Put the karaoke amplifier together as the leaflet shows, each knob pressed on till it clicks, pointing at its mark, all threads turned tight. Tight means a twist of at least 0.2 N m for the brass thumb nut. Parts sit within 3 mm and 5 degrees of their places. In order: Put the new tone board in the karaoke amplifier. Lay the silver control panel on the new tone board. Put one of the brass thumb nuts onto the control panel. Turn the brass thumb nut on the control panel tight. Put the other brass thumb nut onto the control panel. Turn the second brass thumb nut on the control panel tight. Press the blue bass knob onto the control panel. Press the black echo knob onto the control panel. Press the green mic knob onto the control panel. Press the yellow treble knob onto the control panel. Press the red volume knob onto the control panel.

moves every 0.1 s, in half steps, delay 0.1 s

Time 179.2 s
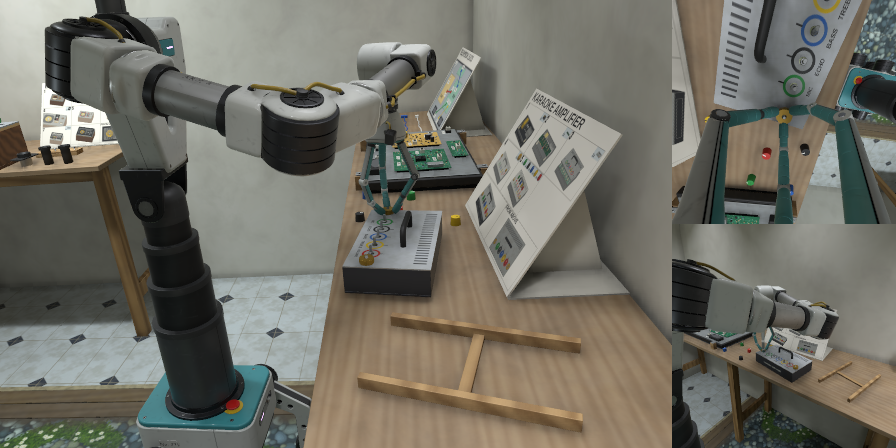C523 R518601509500600500415499553018t500485698i514507698m486507699e484538428

R497496503498654499500
R497496503501656498500
R497496501501648498500
R497496503500606500500
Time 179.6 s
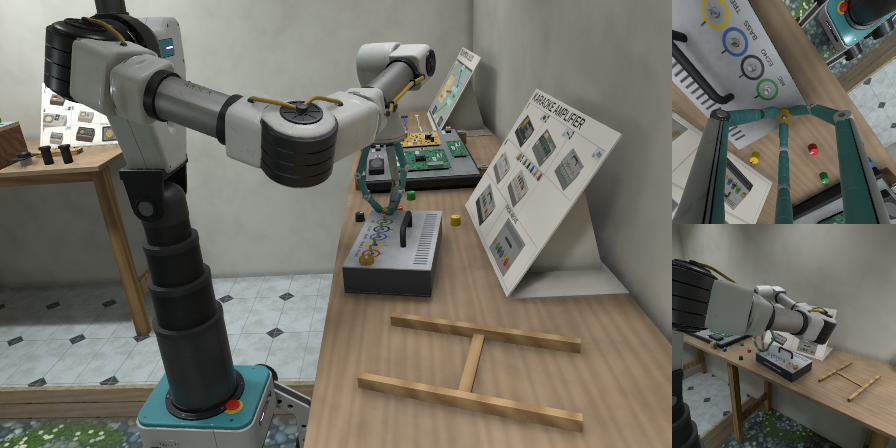C523 R518601509500600500487500599018t500485698i514507698m486507699e483543429

R497496503500558500500
hold
hold
hold
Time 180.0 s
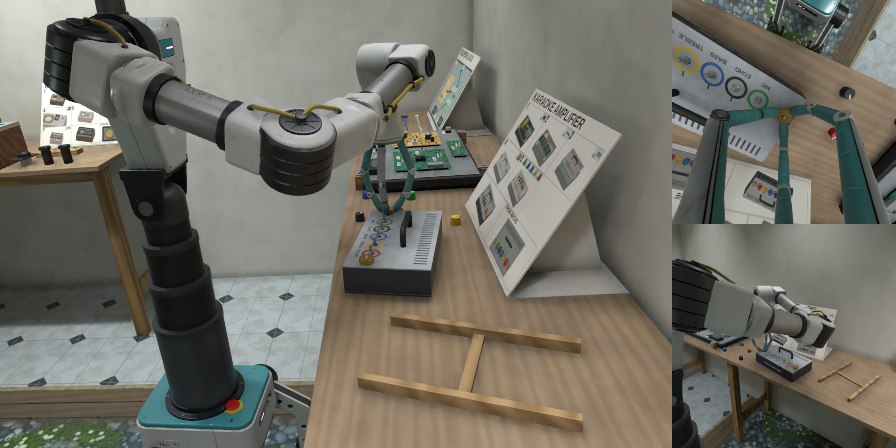C523 R518601509500600500523500597018t500485698i514508698m486507699e482545430

hold
R499492502t500508497i486495495m514494495
R499488502498492499500t500501500i500500501m500500501
R499486504498454499500t500499500i501500500m499500500
R499488504500410500500t500498500i501500500m499501500
R499492504499376502500t500498500i501501499m499501499
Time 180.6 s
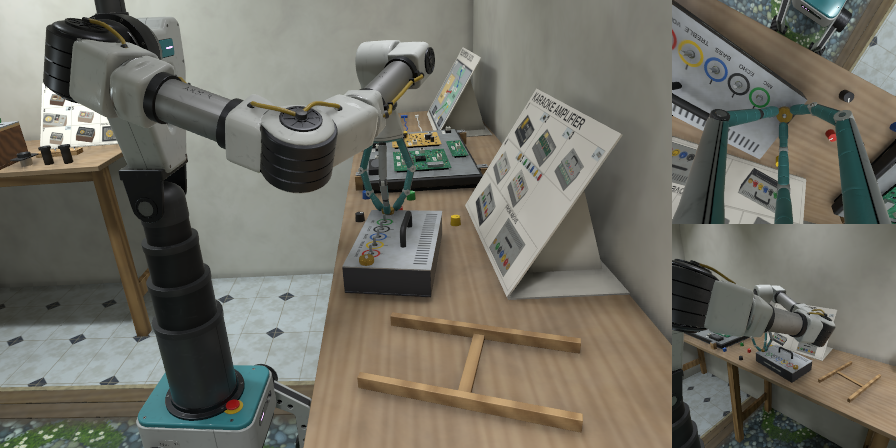C523 R518600509500600500510500599021t500484698i515508699m484508699e483544430

R498498499499362502500
R498498499500358500500t500498501i502502500m497502500
R497498501500356500500t500497501i502502500
R497498501500356500500t500497501i502501501
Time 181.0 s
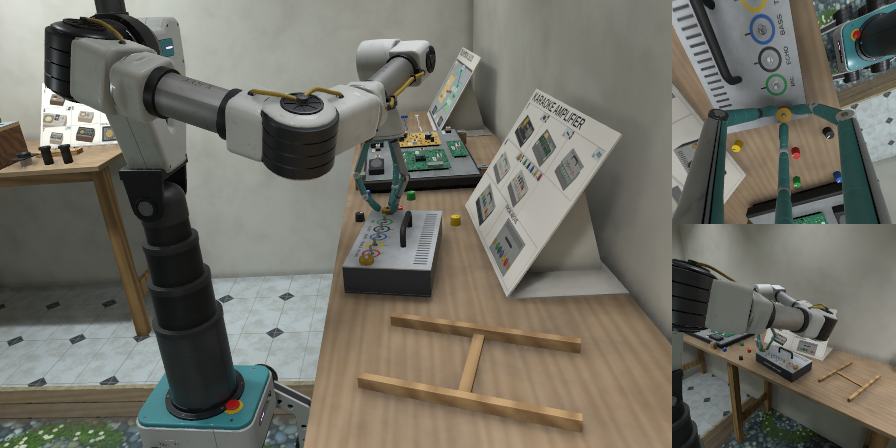C523 R518599509500600500438500578026t500481698i517510698m482510699e484540429

R499498502500354500500
R499498502500356500500t500498501
R499498502500356500500
R499498502500356500500i500501500
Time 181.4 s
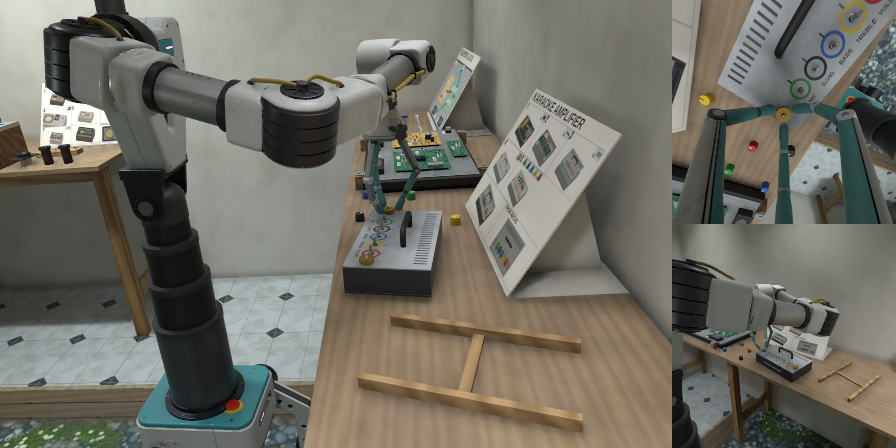C523 R518599509500600500400500507030t500478700i519511699m482510699e485536428

R497498501500356500500
R497498501500356500500
R497498501500356500500
R497496503500356500500
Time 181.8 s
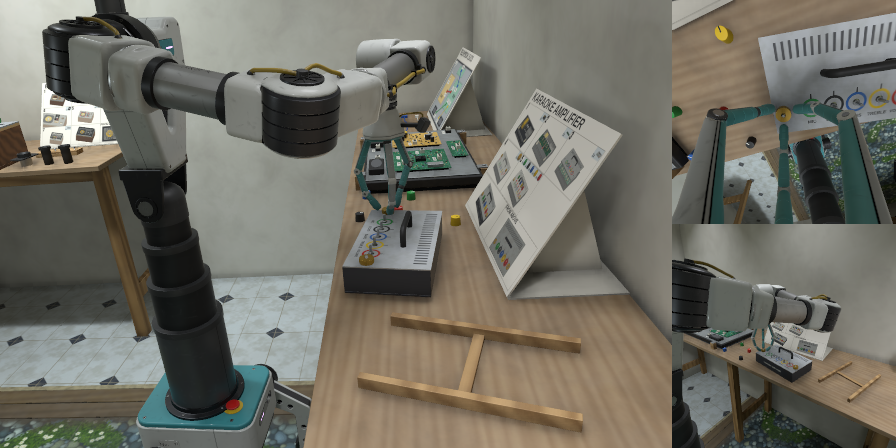C523 R518599509500600500427500432031t500478700i519511699m482510699e485532427

R499498504500356500500
R499498504500356500500
R499498502499354502500
R497498501499354502500
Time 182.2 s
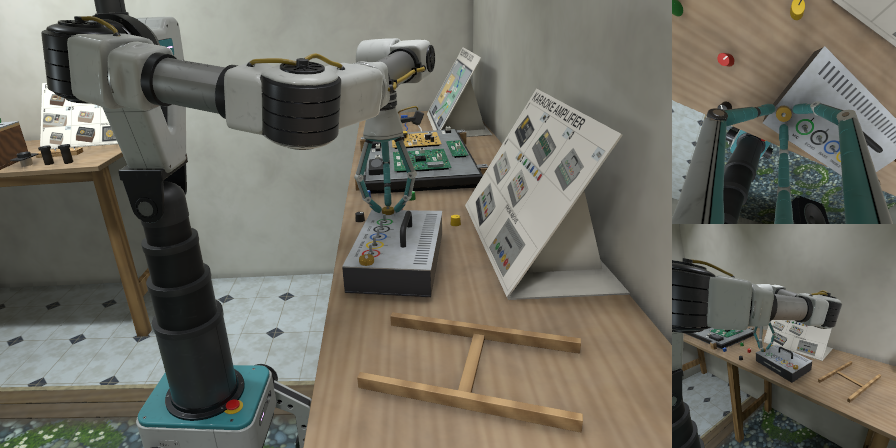C523 R518599509500600500500500400031t500478700i519511699m482510699e486529427

R499498502500356500500
R499500502500356500500
R497504501500364500500
R497502501500402500500
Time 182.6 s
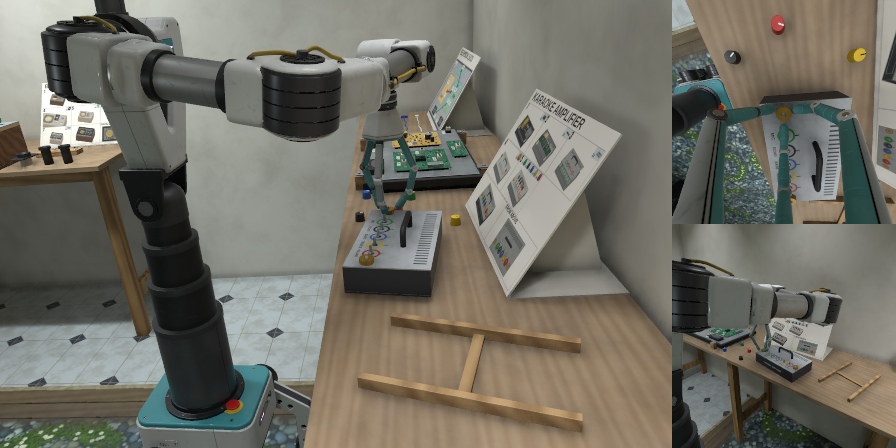C523 R518600509500600500573500432031t500478700i519511699m482510699e486527427

R499502504500446500500
hold
hold
hold
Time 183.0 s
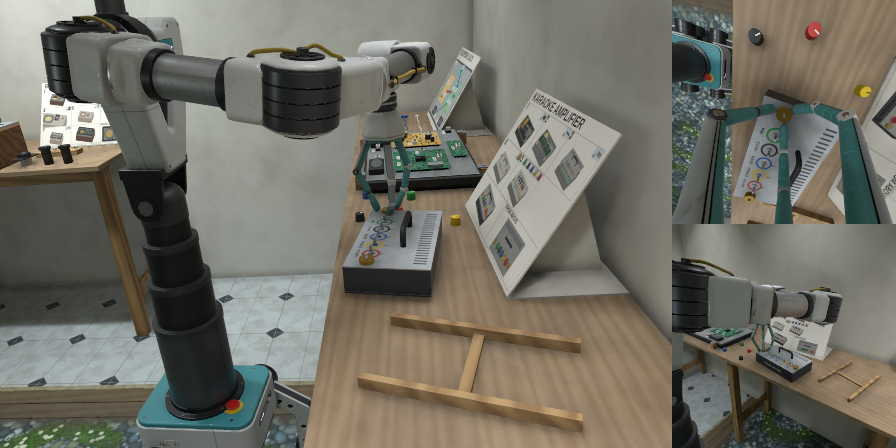C523 R518600509500600500592500460031t500478700i519511699m482510699e486526427

R497498501
R497500501t500506500i496497500m503498501
R497504501
R497506501i496497500m504498500
Rt500507498i492495498m509495497
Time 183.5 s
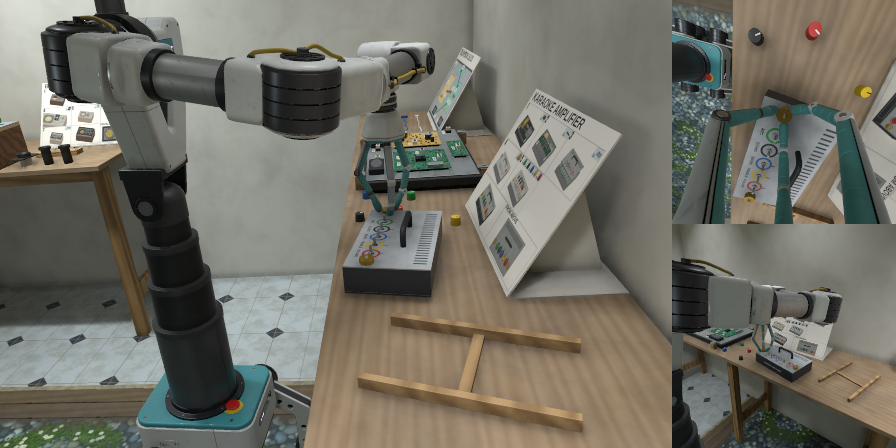C523 R518601509500600500592500460023t500483700i516509700m484509700e486526427

Rt500501500i498499500m502499500
Rm501500500
R499500502500526500500
R499502502500572500500i498499500
R499502502500618500500t500501499
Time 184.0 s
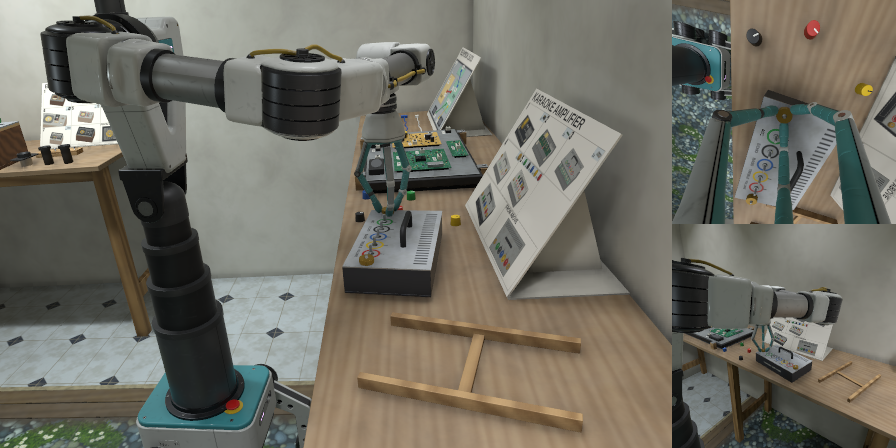C523 R518601509500600500589500454022t500483700i516508700m485509700e486526426

R499502502500644500500i496500499
R497502501500654500500
R497500501500656500500m501497499
R497500501500656500500i496501500m500496500
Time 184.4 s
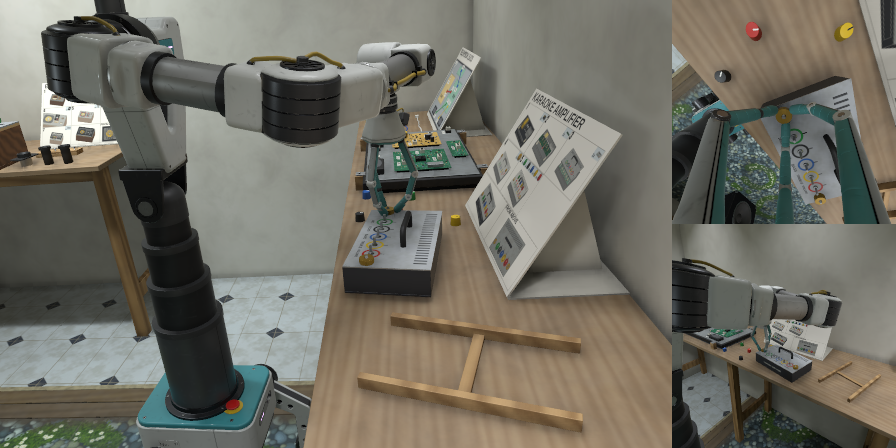C523 R518601509500600500531500405022t500483699i515507699m487511699e486529427

R497500501500656500500m500496500
R497500503498656499500t500504499i494499499m504496499
R497500501498656499500t500507498i490496497m510493497
R497500503498656499500t500508497i490496496m510493496
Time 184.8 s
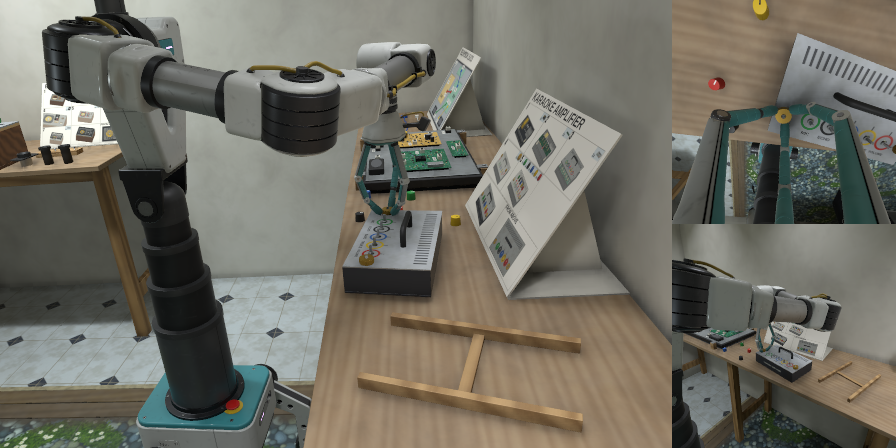C523 R518601509500600500446500416021t500483699i515507700m486510700e485532427

R497500501500656500500t500507498i491497497m508494497
R499500502500628500500t500505499i492498498m506495498
R499500502500582500500t500507498i490498497m508494497
Rt500508498m508493497
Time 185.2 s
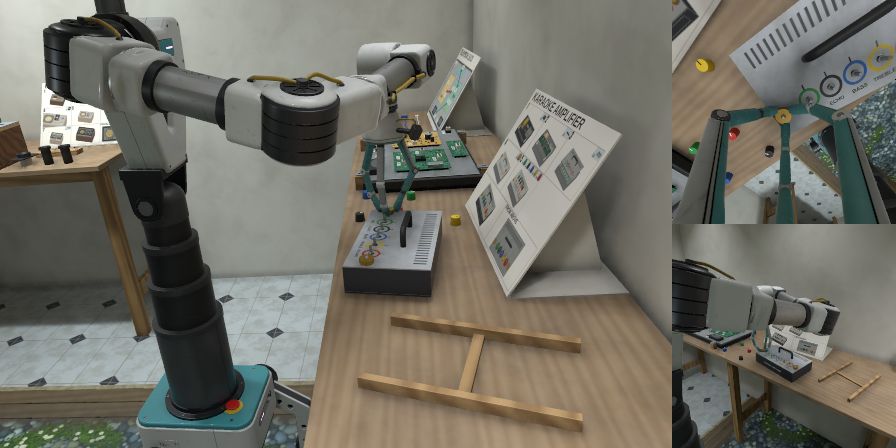C523 R518601509500600500402500482020t500483699i515506699m487510699e485535427

Rt500507498
Ri491498497m507493497
hold
Rt500510497i487496496m511491496
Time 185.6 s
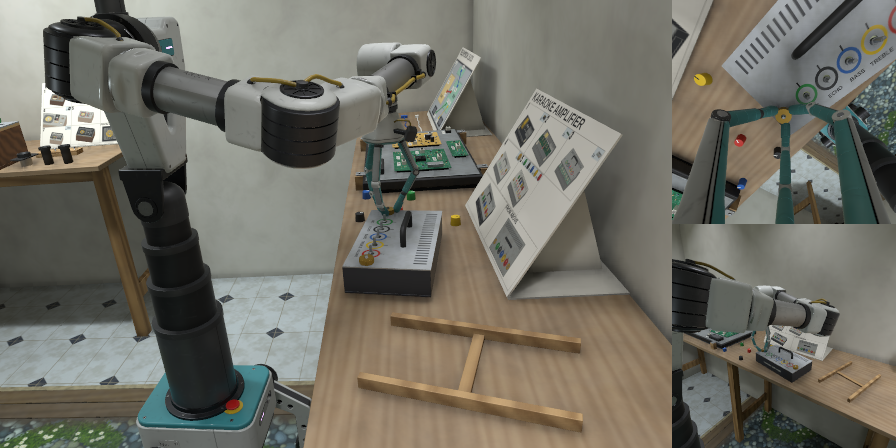C523 R518601509499600500400499492020t500483699i514506699m487510699e485536427

Rt500523491i471486487m527481487
Rt500536484i456477475m542472475
Rt500536483i455476473m544472473
R497498503500502500500i455477474m543471473
R497498503498508499500
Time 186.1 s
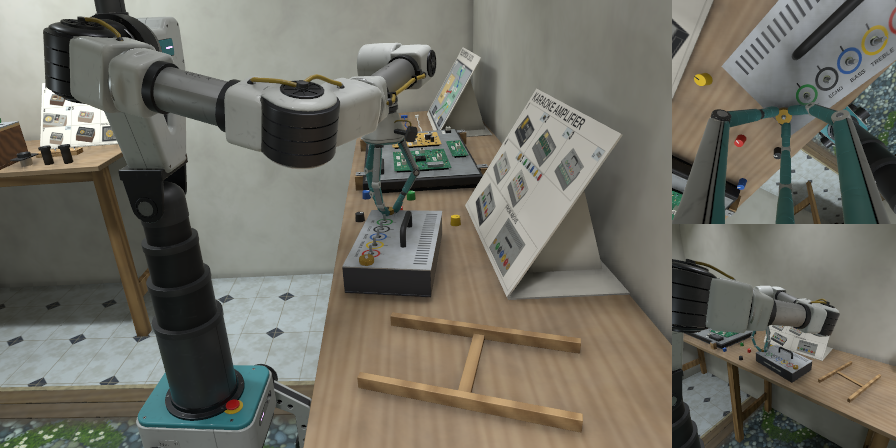C523 R518601509499600500400499492017t500485698i513506698m489511699e485536427

R497498503498520499500m541469474
R497498503498546499500
R497498503501572498500
R497498501501590498500i454480474m538467474
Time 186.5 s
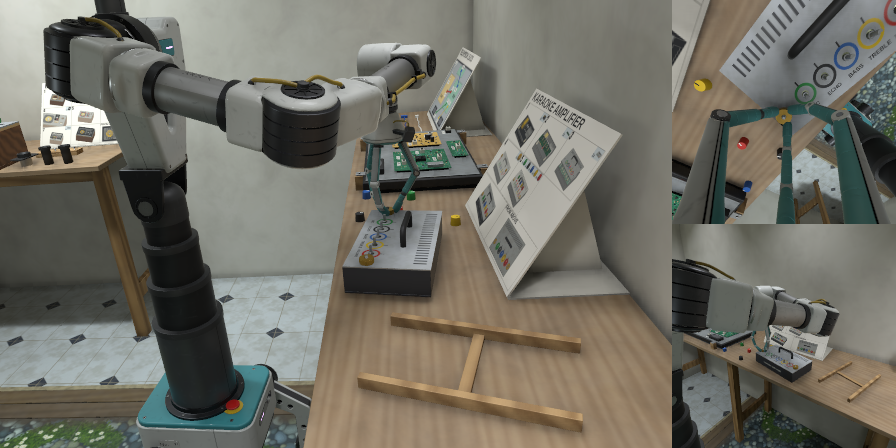C523 R518601509500600499400500502017t500485698i514504698m491512698e485536428

R497498501501594498500
R497498501500584500500i452482474m535465475
R497498501500568500500
R497498501500544500500i452483474m534463475
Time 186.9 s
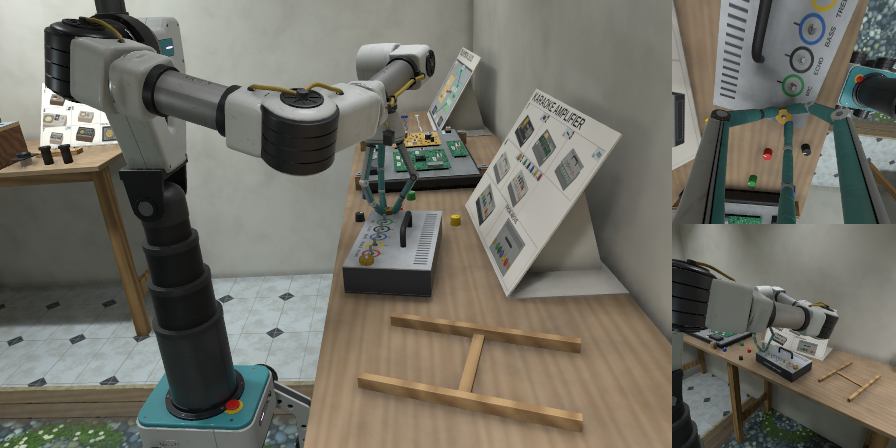C523 R518601509500600500414500551017t500485698i514503698m493513698e484539428

hold
hold
Ri452483474m534462475
hold
